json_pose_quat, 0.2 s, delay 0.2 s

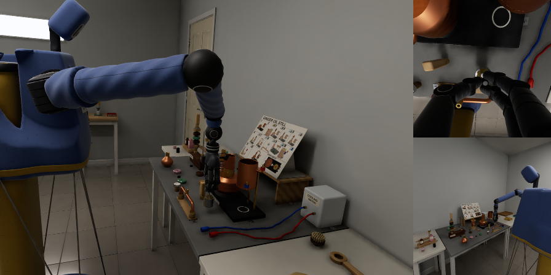R 699 -231 132, 0 1 -100, 1 -100 -1, 0, tips 0 -11 176, 15 11 178, -15 6 177. Base. Camera 252 -1334 656, 34 91 -23, 94 -34 7
{"arm": {"position": [0.699, -0.231, 0.132], "rotation": [0.004, -1.000, -0.004, -0.001], "gripper": 0.000, "thumb": [0.000, -0.011, 0.176], "index": [0.015, 0.011, 0.178], "middle": [-0.015, 0.006, 0.177]}, "base": [0.000, 0.000, 0.000]}

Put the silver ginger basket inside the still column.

{"arm": {"position": [0.703, -0.228, 0.140], "rotation": [0.004, -1.000, -0.008, 0.000], "thumb": [0.000, -0.006, 0.174], "index": [0.015, 0.006, 0.176], "middle": [-0.015, 0.004, 0.177]}}
